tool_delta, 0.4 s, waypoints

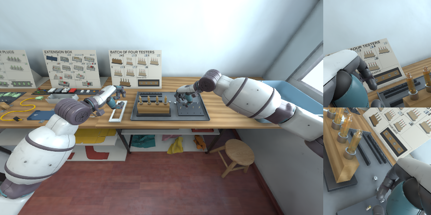R 136 491 524, -1 100 0, -64 -1 77, 4, tips 24 41 133, 26 76 136, 9 55 93. L -218 411 471, 40 80 45, -7 51 -85, 10, tips 24 -36 133, 26 -80 135, 9 -54 92. Base. Head 0 45. Camera 545, 0 71 71, 100 0 0

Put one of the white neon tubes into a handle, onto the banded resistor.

R505499524t500499500i500499500m500500500 L500500501t500500500m499500500 B500500500
